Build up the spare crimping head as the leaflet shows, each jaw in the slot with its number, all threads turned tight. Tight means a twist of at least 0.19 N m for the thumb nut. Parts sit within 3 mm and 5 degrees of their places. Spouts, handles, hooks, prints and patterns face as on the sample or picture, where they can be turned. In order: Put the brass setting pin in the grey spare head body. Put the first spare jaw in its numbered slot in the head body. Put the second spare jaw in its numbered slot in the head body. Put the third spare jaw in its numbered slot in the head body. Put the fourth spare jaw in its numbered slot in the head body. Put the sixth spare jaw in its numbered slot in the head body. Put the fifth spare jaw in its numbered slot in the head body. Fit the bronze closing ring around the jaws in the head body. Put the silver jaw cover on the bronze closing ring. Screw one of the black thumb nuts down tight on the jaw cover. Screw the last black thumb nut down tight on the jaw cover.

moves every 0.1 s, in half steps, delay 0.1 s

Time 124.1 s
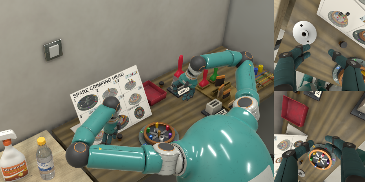C539 R561804620477595521590529467030t500476645i512523647m488523646e638766643 L476821556497600507534495594048t500533645i512468647m488468647e454763483

L455514475494464497500
L460516478494466497500
L466520480496474499500
L472526483496482499500
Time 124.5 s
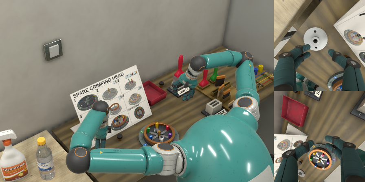C539 R561804620477595521590529467030t500476645i512523647m488523646e638766643 L466825550499600502509498600048t500533645i512468647m488468647e455763476

L483528489497490500500
L493526496
L500516500
L500506500
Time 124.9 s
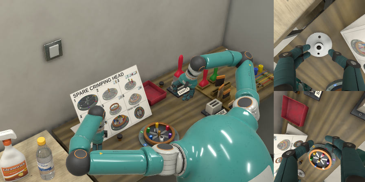C539 R561804620477595521590529467030t500476645i512523647m488523646e638766643 L463830548499600501502499600048t500533645i512468647m488468647e455764474

L500500500
hold
hold
L500512500t500495500i500505500m500505500
L499524501501502499500
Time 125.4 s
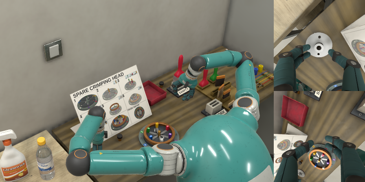C539 R561804620477595521590529467030t500476645i512523647m488523646e638766643 L463830548499600501502499600048t500533645i512468647m488468647e455764474

L499528501t500495500i500505500m500505500
L500524500500500500500t500495500i500505500m500505500
L500516500t500495500i500505500m500505500
L500508500t500495500i500505500m500505500
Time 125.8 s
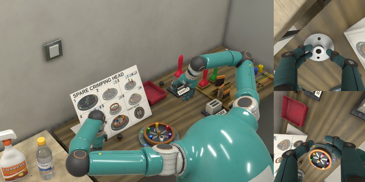C539 R561804620477595521590529467030t500476645i512523647m488523646e638766643 L463836548499600501503499600034t500526645i512475647m488474647e455766475

L500504500t500495500i500505500m500505500
Lt500496500i500505500m500505500
Lt500496500i500505500m500505500
Lt500499500i500501500m500501500
Lt500492498i500506498m500507498
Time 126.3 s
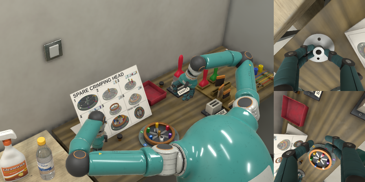C539 R561804620477595521590529467030t500476645i512523647m488523646e638766643 L463837548499600501503499600023t500520645i512480647m488480647e454766475

Lt500484493i500512495m500513495
Lt500479490i500517493m500517493
Lt500480491i500516494
Li500516494m500517494
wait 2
L500486500
L503472500
L513458507501502501500
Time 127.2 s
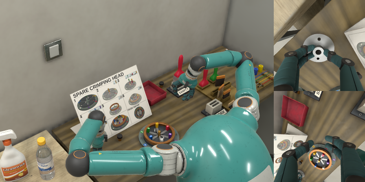C539 R561804620477595521590529467030t500476645i512523647m488523646e638766643 L463836548499600501503499600021t500519645i512481646m488481646e455766475

L528450514504506501500e503480508
L548454522506516503500e499486518
L562462531509524506500e494498528
L576466537511528506500e493498538
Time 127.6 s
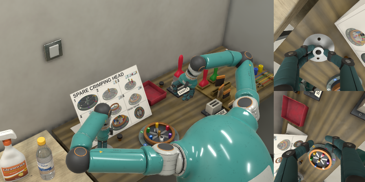C539 R561804620477595521590529467030t500476645i512523647m488523646e638766643 L469827551498600504509497600021t500519645i512481646m488481646e455763477

L582466539513528507500e495494551
L588466542513528510500
L589470541511528508500
L588474542507528507500
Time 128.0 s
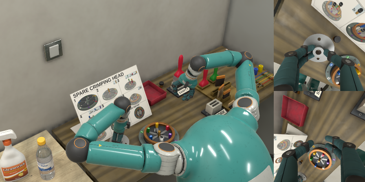C539 R561804620477595521590529467030t500476645i512523647m488523646e638766643 L489820562493599514533489594020t500519645i512481646m488481646e453763488

L589480544501530504500
L589484544493530501500
L591488545487530499500e533496623
L589494546486530497500e543494616
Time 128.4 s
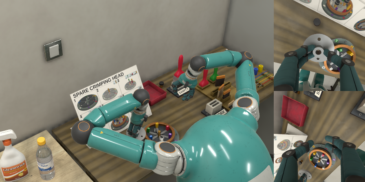C539 R561804620477595521590529467030t500476645i512523647m488523646e638766643 L509816572494599514553491584020t500519645i512481646m488481646e455763512

L588498545487530496500e547500606
L581500541487528496500e547508592
L574500537490526496500e547508578
R500500500 L558508530493520496500e538510558
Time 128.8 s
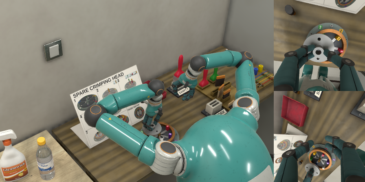C539 R561804620477595521590529467030t500476645i512523647m488523646e638766643 L525816580498600506569497573020t500519645i512481646m488481646e465764536

Re506496497 L540518520494512497500e530512538
L521522510e516512521
Re504494499 L507520504501502499500e503510506
L500516497e497512500
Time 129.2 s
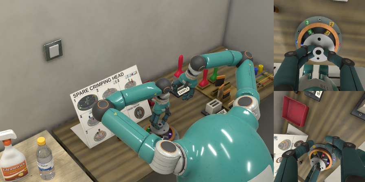C539 R561804620477595520590528467030t500476645i512523647m488523646e638766643 L535821585500600501576499565020t500519645i512481646m488481646e471766546

L500496500e497498497
Le499498499
L500498500
hold
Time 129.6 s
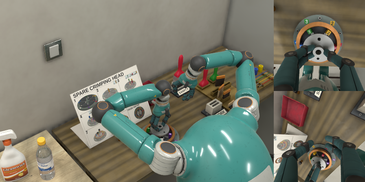C539 R561804620477595521590529467030t500476645i512523647m488523646e638766643 L535822585501600502576498565020t500519645i512481646m488481646e471767546

hold
hold
L500500500
L500504500499498501500
L499506499
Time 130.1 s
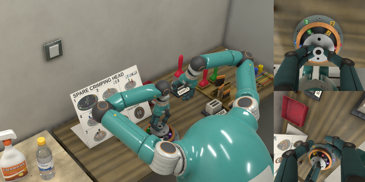C539 R561804620477595521590529467030t500476645i512523647m488523646e638765643 L535822585500600502576498565020t500519645i512481646m488481646e471767546

L500506500
L500508500
L500508500
L500508500
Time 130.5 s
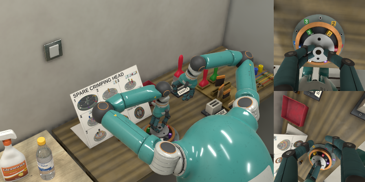C539 R561804620477595521590529467030t500476645i512523647m488523646e638765643 L535824585500600501575499566020t500519645i512481646m488481646e471769546

L500506500
L500506500
L500508500
L501508499
